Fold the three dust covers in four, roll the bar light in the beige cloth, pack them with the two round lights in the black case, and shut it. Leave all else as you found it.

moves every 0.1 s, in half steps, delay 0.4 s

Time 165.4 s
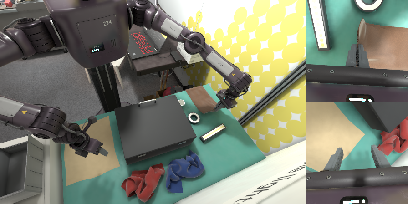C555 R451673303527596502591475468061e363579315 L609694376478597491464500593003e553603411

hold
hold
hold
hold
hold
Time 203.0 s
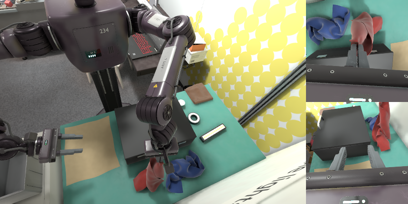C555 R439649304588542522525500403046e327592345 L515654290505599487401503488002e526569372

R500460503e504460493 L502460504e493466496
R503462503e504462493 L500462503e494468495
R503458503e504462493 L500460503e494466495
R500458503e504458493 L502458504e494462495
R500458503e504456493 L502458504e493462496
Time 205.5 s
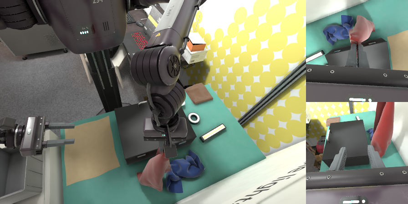C555 R440625304588540526528500404046e329565342 L515618290508598482401509505002e527537374

R517500505500494497500 L506444505494528489500
R519500504501496496500 L506444505493528490500
R520500502501496496500 L504446507493526490500
R519502504501496496500 L507446510495526490500
R521500504 L509444511497526489500
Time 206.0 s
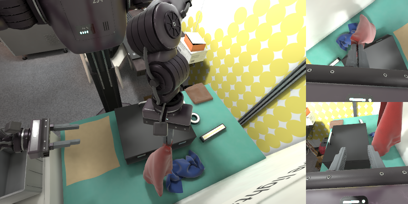C555 R444626304588537531533500406046e332565337 L516603291512596474407520530002e528527381

R521500504501500496500 L512444517498524487500
R524502503501500496500 L514444524497524486500
R527502503501500496500 L515444528497524486500e501470534
R528502505501500496500 L518444531498524487500e501470537
R530502503501500496500 L518448533498526487500e505476538
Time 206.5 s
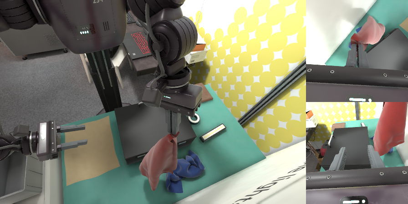C555 R450626304588532534536500407046e337566332 L519586293514593465421532553002e529517389

R533502506501500496500 L520454535498526487500e510480539
R534502507 L518460536498524487500
R536502506501502496500 L515466536498522487500
R538500509503502494500 L514472541498520490500
R541500511503500494500 L511476543498516493500
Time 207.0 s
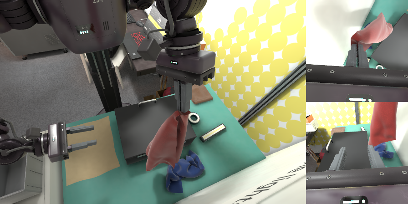C555 R457627304589528535537500407046e341567329 L522573299517590460439542567002e531510399

R547500514503500494500 L512480549500512492500
R551500515501500493500 L510484553500512492500
R553500517501500493500 L509486558500512494500
R554500518 L508488559500510494500
R546500515501502496500 L506492552500508494500e511500541
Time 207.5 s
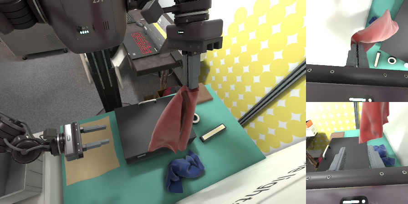C555 R468628306590523536537500407046e347571324 L526565310518588455457548576002e536507412

R533498512 L503496538501506496500
R516500507501500499500 L499498521501504499500
hold
hold
hold
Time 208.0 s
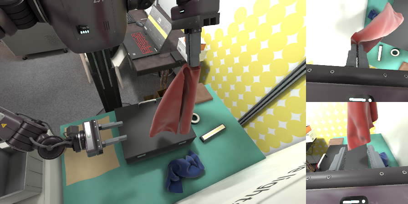C555 R483629310592518536536500407046e357577319 L529562325519586453468551580002e541507428

hold
hold
hold
hold
hold
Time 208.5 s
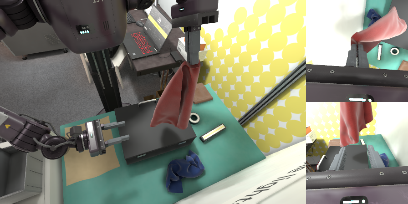C555 R483629310592517536536500407046e358577319 L528562325518586453469550581002e542508428

hold
hold
hold
hold
hold
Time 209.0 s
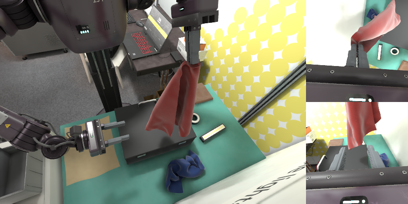C555 R483629310592518536536500407046e358577319 L528562325518586453469550580002e542508428

hold
hold
hold
hold
hold
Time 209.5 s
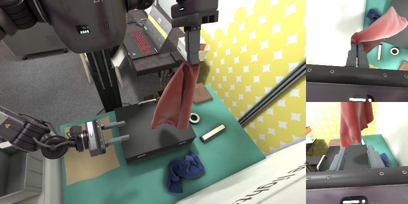C555 R483629310592518536536500407046e358577319 L528562325518586453469550580002e542508428

hold
hold
hold
hold
hold
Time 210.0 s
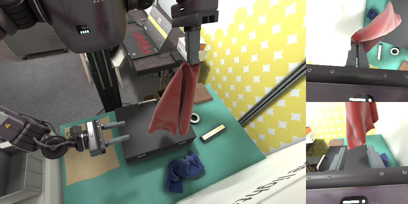C555 R483629310592518536536500407046e358577319 L528562325518586453469550580002e542508428

hold
hold
hold
hold
hold
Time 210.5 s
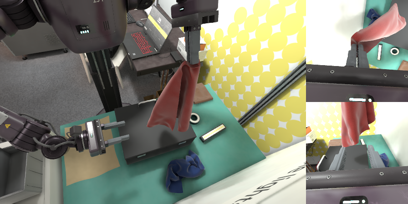C555 R483629310592518536536500407046e358577319 L528562325518586453469550580002e542508428

hold
hold
hold
hold
hold
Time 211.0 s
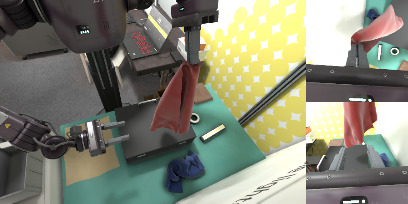C555 R483629310592518536536500407046e358577319 L528562325518586453469550580002e542508428

hold
hold
hold
hold
hold
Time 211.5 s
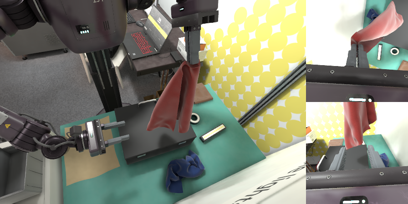C555 R483629310592518536536500407046e358577319 L528562325518586453469550580002e542508428

hold
hold
hold
hold
hold
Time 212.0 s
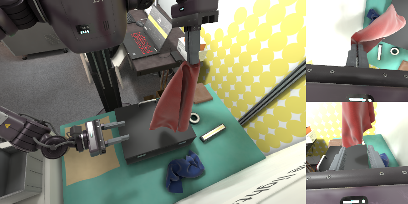C555 R483629310592518536536500407046e358577319 L528562325518586453469550580002e542508428

hold
hold
hold
hold
hold
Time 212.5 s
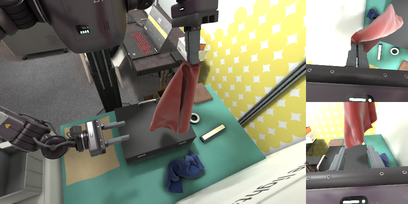C555 R483629310592518536536500407046e358577319 L528562325518586453469550580002e542508428

hold
hold
hold
hold
hold
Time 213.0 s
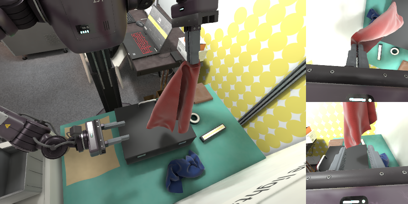C555 R483629310592518536536500407046e358577319 L528562325518586453469550580002e542508428

hold
hold
hold
hold
hold
